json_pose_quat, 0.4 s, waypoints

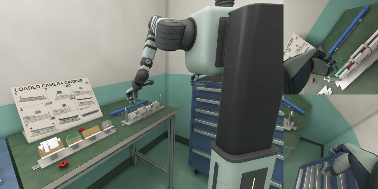R 447 -153 181, 0 0 -100, 100 0 0, 46, tips 13 10 105, 20 69 105, 5 68 105, -8 34 56. L 365 323 121, -1 1 -100, -82 -57 1, 1, tips 13 -32 104, 20 -46 105, 5 -45 105, -8 -35 50. Base. Camera -467 443 391, 95 -20 -25, -22 -98 -4
{"right": {"position": [0.447, -0.153, 0.181], "rotation": [0.001, -0.707, -0.707, 0.001], "gripper": 0.046, "thumb": [0.013, 0.010, 0.105], "index": [0.020, 0.069, 0.105], "middle": [0.005, 0.068, 0.105], "ring": [-0.008, 0.034, 0.056]}, "left": {"position": [0.365, 0.323, 0.121], "rotation": [0.000, -0.887, 0.462, 0.007], "gripper": 0.001, "thumb": [0.013, -0.032, 0.104], "index": [0.020, -0.046, 0.105], "middle": [0.005, -0.045, 0.105], "ring": [-0.008, -0.035, 0.050]}, "base": [0.000, 0.000, 0.000]}

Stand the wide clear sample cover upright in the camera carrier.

{"right": {"position": [0.447, -0.153, 0.182], "rotation": [0.000, -0.707, -0.707, 0.001], "index": [0.020, 0.068, 0.105]}, "left": {"position": [0.364, 0.325, 0.121], "gripper": 0.000, "thumb": [0.013, -0.038, 0.102], "index": [0.020, -0.043, 0.104], "middle": [0.005, -0.042, 0.104], "ring": [-0.008, -0.034, 0.050]}}
